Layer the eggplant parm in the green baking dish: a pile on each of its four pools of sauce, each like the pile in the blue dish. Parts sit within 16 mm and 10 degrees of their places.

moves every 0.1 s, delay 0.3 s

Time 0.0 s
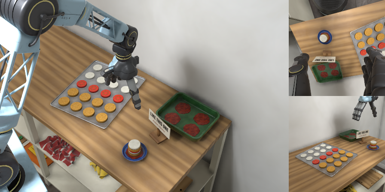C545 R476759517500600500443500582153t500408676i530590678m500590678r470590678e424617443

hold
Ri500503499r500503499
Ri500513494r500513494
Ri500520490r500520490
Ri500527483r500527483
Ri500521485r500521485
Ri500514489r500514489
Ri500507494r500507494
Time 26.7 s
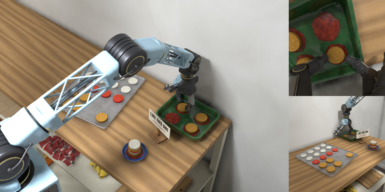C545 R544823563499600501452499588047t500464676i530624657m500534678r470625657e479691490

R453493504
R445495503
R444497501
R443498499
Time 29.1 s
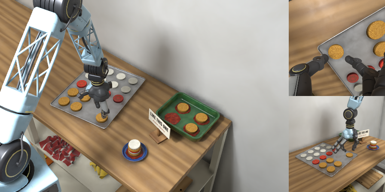C545 R444818545500600501452499588047t500464676i530624657m500534678r470625657e429644496

R500514501t500505500m500495500
R500505500t500505500m500495500
Rt500505500m500495500
Rt500501500m500498500
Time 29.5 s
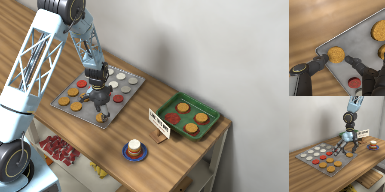C545 R444825545499600501452499588043t500466676i530624657m500532678r470625657e431649500

Rt500504499i500497503m500494499r500497503
Rt500504499i500493506m500493498r500493506
Ri500493506r500493506
R500500499i500492506r500492506
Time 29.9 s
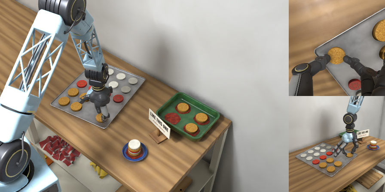C545 R444826546500600501452499588035t500470676i530624657m500528678r470625657e431650501

R500493499i500492506r500492506
R503484500500499500500i500492506r500492506
R514474504500494500500i500492505r500492505
R527471509500490500500
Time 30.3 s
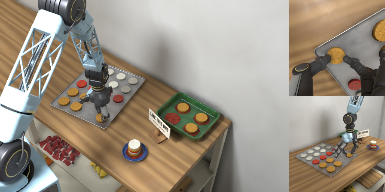C545 R444826546500600501452499588033t500472675i530617663m500527678r470617663e431650501

R542475512500487501500i500496502r500496502
R552482512500485501500i500496502r500495502
R558489511500483500500r500496502
R560492508500482500500
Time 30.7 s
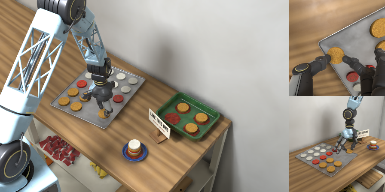C545 R449817547500600501446499584031t500471676i530607670m500526678r470607670e433645495

R560495505500482500500
R561496502501482500500i500499501
R560499499501481499500e534518485
R560499496500481499500e532519484
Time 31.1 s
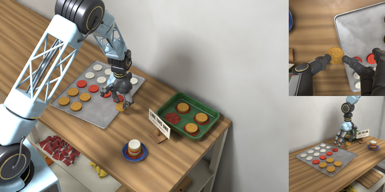C545 R471811552499600501428499569031t500471676i530604672m500525678r470603672e449649487

R558501493500481500500e532520483
R559502490500482500500e532521481
R559503487501483499500
R557504486501484499500
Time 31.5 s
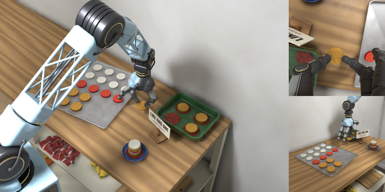C545 R496810552499600500412499547030t500472676i530603672m500525677r470603672e463656481

R549504488500486499500
R539505491500488499500
R521503496500493500500
hold
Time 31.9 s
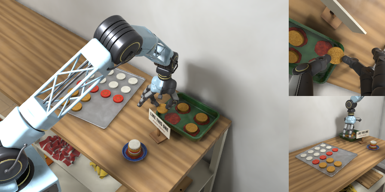C545 R520811548498600500403498524030t500472676i530603673m500525677r470603672e477666473

hold
R499500501500500499500
R500503501
R499516501
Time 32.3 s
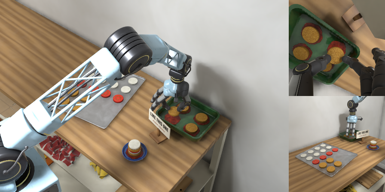C545 R531813546498600500401498513030t500472676i530603673m500524677r470603672e482671470

R498529501
R498529500
R500518500t500502499m500497499
R500507500t500500499i500506497m500500499r500506497
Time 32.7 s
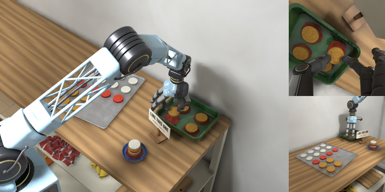C545 R531815546499600500401499513029t500472676i530603673m500524677r470603672e483672471

R500504500t500495500i500515490m500506500r500515490
Rt500492501i500519486m500509501r500519487
Rt500493501i500513490m500509501r500516488
Rt500494501i500509492
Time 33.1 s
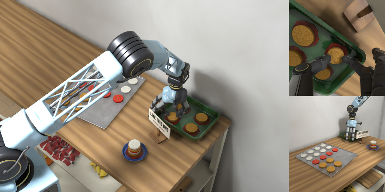C545 R530824546498600500401499513030t500472675i530604672m500524677r470604672e484678473

Rt500497500
R500498500t500502500i500503498m500498500
R500491500i500501500
R499483501t500506499i500496504m500492499r500496503
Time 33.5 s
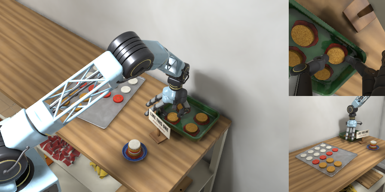C545 R530824546499600500401499513045t500465676i530622659m500533678r470623658e484678473

R495481507500503500500t500509498i500493506m500487497r500493506
R488484515500507500500t500501500i500500499m500499500r500501499
R478490529500510500500t500497500i500505496m500505501
R470493540500513500500t500496501i500503497m500507502
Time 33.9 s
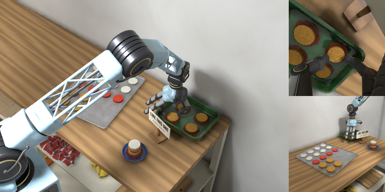C545 R530821546499600500401499513041t500467676i530624658m500531678r470623658e484676473

R465496545500515500500i500503497
R465498547500516500500i500505496r500501499
R465499546500516500500i500505496
R465500547500517500500
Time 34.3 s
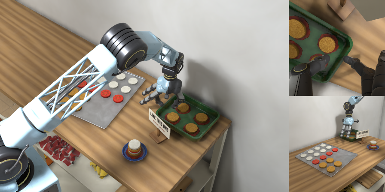C545 R522816557499600501403499526039t500468675i530620661m500530678r470624658e478673479

R465500547500518500500i500504496
R465501547500517500500
R465502546500517500500i500503497
R465503546501516500500i500503497
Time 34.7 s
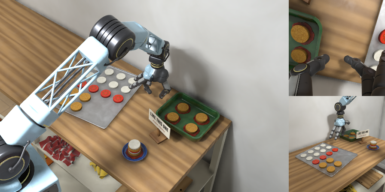C545 R508815575499600500412499548041t500467676i530622660m500531678r470624657e468675493

R465504547501516500500
R466505545501515500500
R471506539500513500500i500503497
R477506529500511500500
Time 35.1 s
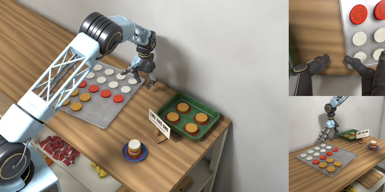C545 R493816594499600501427499568041t500467676i530621660m500531678r470624657e457681506

R487504517501507500500
Ri500503497
hold
Ri500503497
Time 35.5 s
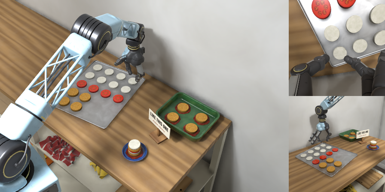C545 R481818610499600500441499581041t500467676i530620661m500531678r470625657e447690517

R500502500i500506495
R502511501
R503521501t500502500m500498500
R503522501t500505500i500503497m500495500
